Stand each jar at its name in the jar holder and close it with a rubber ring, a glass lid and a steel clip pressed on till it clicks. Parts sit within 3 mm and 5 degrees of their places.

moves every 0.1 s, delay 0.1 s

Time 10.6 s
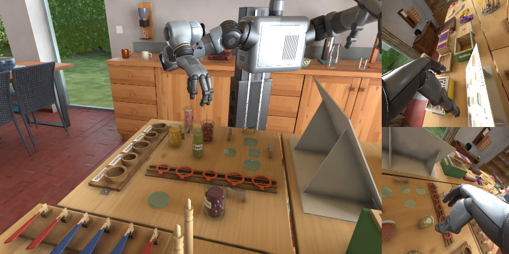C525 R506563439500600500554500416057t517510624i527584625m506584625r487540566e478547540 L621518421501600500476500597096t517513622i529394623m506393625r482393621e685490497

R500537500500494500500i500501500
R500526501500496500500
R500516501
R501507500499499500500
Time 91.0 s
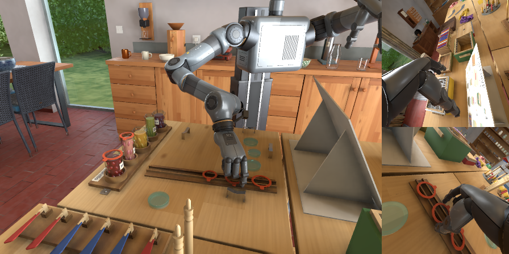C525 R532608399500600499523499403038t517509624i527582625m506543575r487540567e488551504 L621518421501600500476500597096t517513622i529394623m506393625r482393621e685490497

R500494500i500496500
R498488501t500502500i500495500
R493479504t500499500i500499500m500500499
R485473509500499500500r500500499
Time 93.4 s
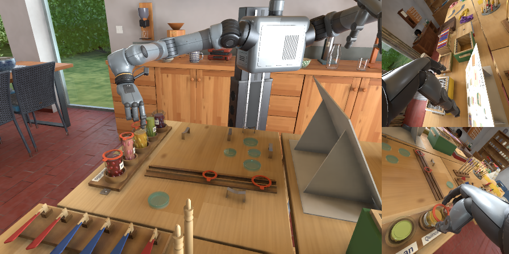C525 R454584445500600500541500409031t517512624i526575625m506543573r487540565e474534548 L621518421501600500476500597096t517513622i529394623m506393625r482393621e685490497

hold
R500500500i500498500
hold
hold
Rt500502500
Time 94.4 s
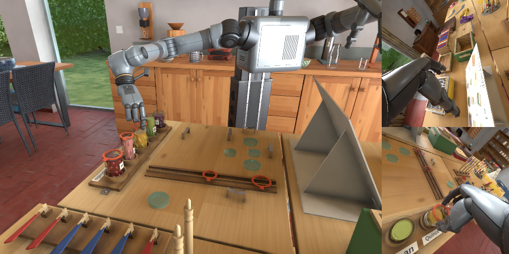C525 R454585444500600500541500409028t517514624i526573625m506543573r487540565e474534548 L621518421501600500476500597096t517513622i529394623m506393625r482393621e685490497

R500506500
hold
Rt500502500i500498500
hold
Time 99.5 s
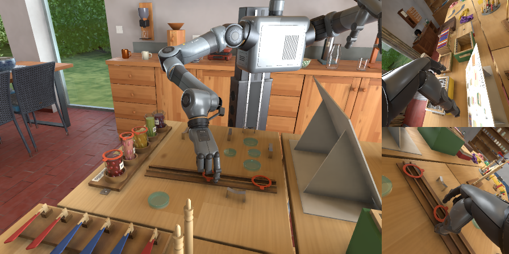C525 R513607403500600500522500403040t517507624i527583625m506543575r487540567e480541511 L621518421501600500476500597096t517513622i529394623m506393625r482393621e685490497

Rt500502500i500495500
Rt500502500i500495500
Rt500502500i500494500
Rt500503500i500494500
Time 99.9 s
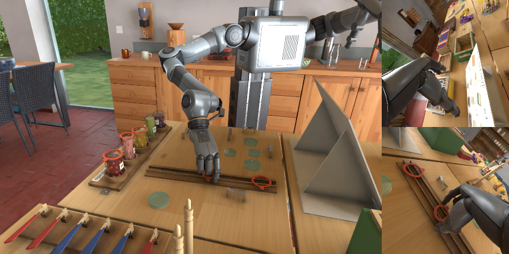C525 R513608403499600500523500403035t517509624i526577625m506543575r487540567e480541511 L621518421501600500476500597096t517513622i529394623m506393625r482393621e685490497

Rt500503500i500494500
Rt500504500i500494500
Rt500504500i500494500
Rt500501500i500498500
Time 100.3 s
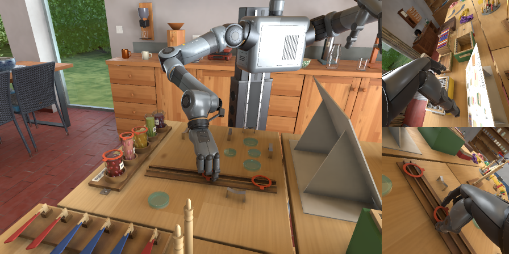C525 R513608403500600500523500403029t517512624i526570625m506543575r487540567e480541511 L621518421501600500476500597096t517513622i529394623m506393625r482393621e685490497

Ri500499499m500500499r500500499
R500499501
R500494501t500503499i500497499m500500498
R498488502r500500499
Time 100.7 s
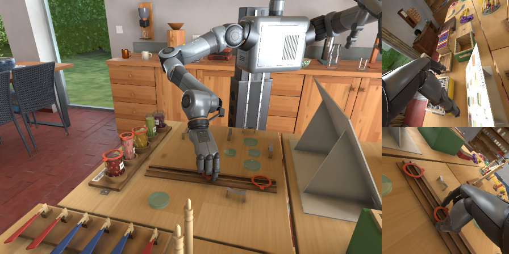C525 R513608403500600500523500403027t517512624i525568625m506543574r487540566e480541511 L621518421501600500476500597096t517513622i529394623m506393625r482393621e685490497

R490481510500498500500t500502500
R481478521500497500500
R474478530500496500500
R471480534500495499500e487462533
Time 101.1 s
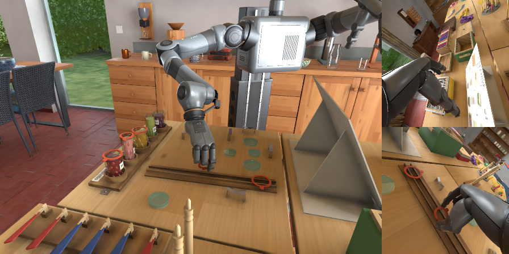C525 R509601407499600499525499403025t517514624i525566624m506543573r487540565e477533515 L621518421501600500475500597096t517513622i529394623m506393625r482393621e685490497

R471480536501494499500e491484538
R469480536501494500500t500501500e494500542
R466479537501493500500
R466480538501493500500
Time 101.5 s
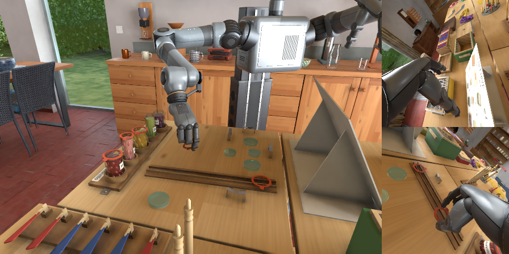C525 R497592423500600499533499406024t517514624i525566624m506543573r487540565e472524532 L621518421501600500476500597096t517513622i529394623m506393625r482393621e685490497

R466479538500493500500i500499500
R466479537500492500500e506522537
R466480537501492500500t500502500e508524531
R466482538501493500500i500498500e510525526
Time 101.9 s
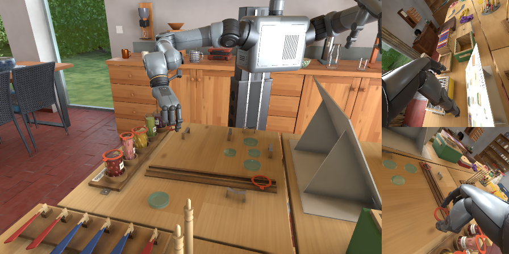C525 R483583439500600498543499410024t517514624i525566625m506543573r487540565e474529549 L621518421501600500476500597096t517513622i529394623m506393625r482393621e685490497

R465484539501494500500e510519523
R465486539501494500500e510517519
R467493537501494500500t500502500i500498500e510519514
R472502532501496500500e509516511
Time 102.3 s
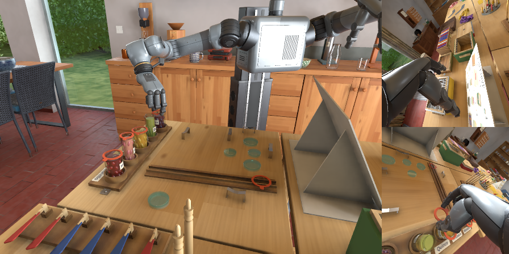C525 R468575456500600499552499414023t517515624i525565625m506543573r487540565e478538560 L621518421501600500476500597096t517513622i529394623m506393625r482393621e685490497

R481509521501497500500t500503500i500498500e505508507
R490513511
R497510504
R499503501501500500500
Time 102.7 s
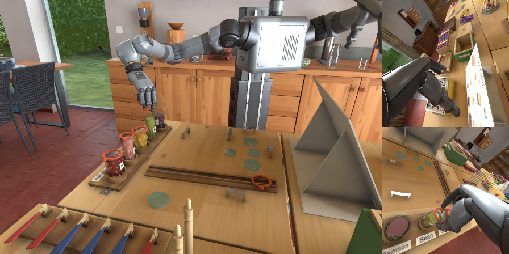C525 R460577465500600499556499417022t517516624i525564625m506543573r487540565e481543564 L621518421501600500476500597096t517513622i529394623m506393625r482393621e685490497

R500500500
hold
hold
R502503499
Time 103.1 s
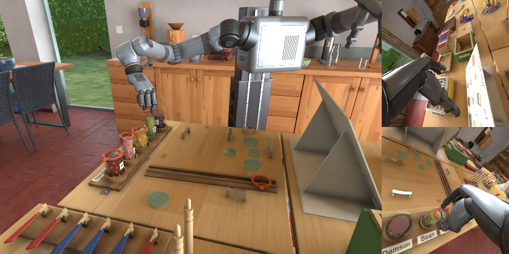C525 R460579466500600500556500417021t517516624i525564625m506543573r487540565e481543563 L621518421501600500476500597096t517513622i529394623m506393625r482393621e685490497

R504506498
R503507498
R501506499
R500504500
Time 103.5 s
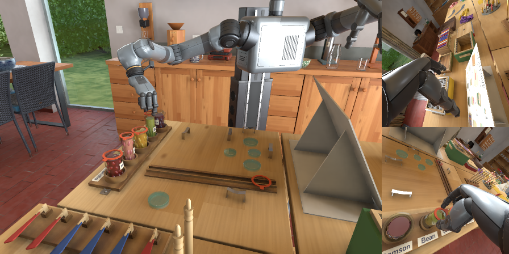C525 R461581465500600500556500417021t517516624i525564625m506543573r487540565e481543563 L621518421501600500476500597096t517513622i529394623m506393625r482393621e685490497

hold
hold
hold
Rt500501500
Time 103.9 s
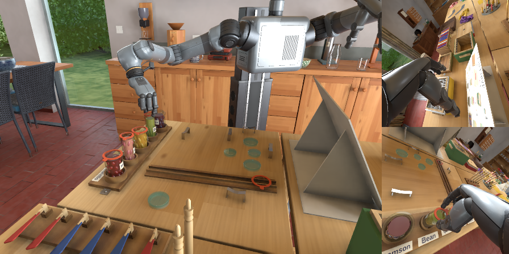C525 R461582465500600500556500417021t517516624i525564625m506543573r487540565e481544563 L621518421501600500476500597096t517513622i529394623m506393625r482393621e685490497

Rt501500500i500501500
Rt500499500
Rt500498500i500502500
Rt500497500i500502500
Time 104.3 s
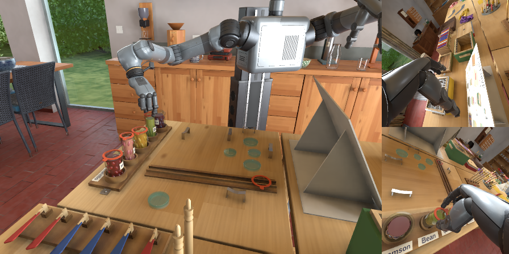C525 R461582465500600500556500417022t517516624i525565625m506543573r487540565e481544563 L621518421501600500476500597096t517513622i529394623m506393625r482393621e685490497

Rt500497500i500503500
Rt500493500i501512500m500500501r500500501
Rt500489500i502517500
Rt500485500i502519500m500500502r500500501
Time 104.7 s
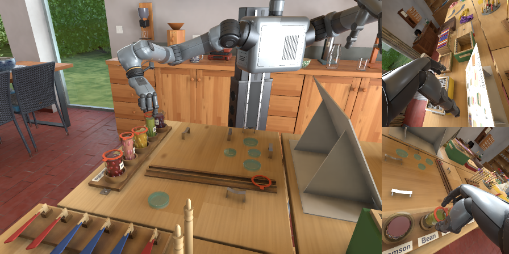C525 R461582465500600500556500417032t517510624i526574625m506543573r487540566e481544563 L621518421501600500476500597096t517513622i529394623m506393625r482393621e685490497

Rt500486500i502516500
Rt500493500
Rt500500499
Rt500503500
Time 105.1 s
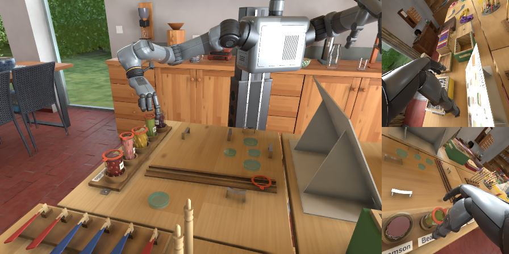C525 R461582465500600500556500417056t517496624i528593625m506543575r487540566e481544563 L621518421501600500476500597096t517513622i529394623m506393625r482393621e685490497

Rt500503500
R500499500t500501500
hold
R500495500
R501489500
R508486495
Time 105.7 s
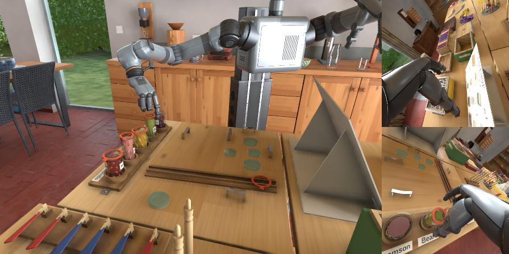C525 R461581465500600500556500417053t517499624i528593625m506543575r487540566e481544563 L621518421501600500476500597096t517513622i529394623m506393625r482393621e685490497

R520487485500502500500
R532493476500503500500
R540502470500504500500e496498489
R543509468499504500500e495497486
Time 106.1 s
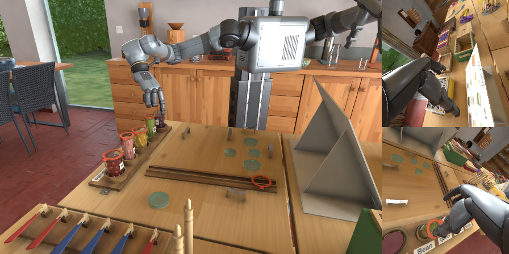C525 R468576459500600500554500416053t517499624i528593625m506543575r487540566e480543561 L621518421501600500476500597096t517513622i529394623m506393625r482393621e685490497

R544512468499505500500
R543513468499505500500
R543514468500505500500
R543514468500506500500
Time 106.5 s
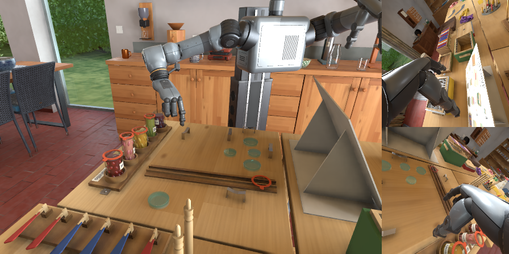C525 R487581445499600500548500412053t517499624i528593625m506543575r487540566e477542553 L621518421501600500476500597096t517513622i529394623m506393625r482393621e685490497

R543514468499506500500
R542514468499506500500
R542513468499506500500
R542513468499506500500
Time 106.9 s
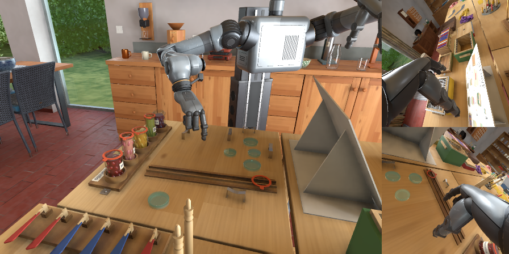C525 R505587430499600501540501408053t517499624i528593625m506543575r487540566e475541539 L621518421501600500475500597096t517513622i529394623m506393625r482393621e685490497

R542514468499505499500
R543514467499505499500
R543514466499506500500
R542514467499505500500
